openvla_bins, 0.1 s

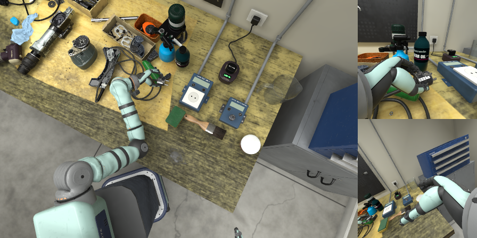R 137 373 701, -32 -80 51, 94 -35 3, 81, tips 13 -10 103, 18 89 104, 3 90 105. L -92 -186 1079, 76 25 59, -33 94 2, 31, tips 15 -16 104, 19 -60 105, 4 -60 105. Camera 1098, 0 -17 -99

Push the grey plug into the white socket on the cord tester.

128 128 128 128 128 128 255 128 128 128 128 128 128 128 128 128 135 131 125 148 129 142 51 128 128 128 128 128 128 128 128 128
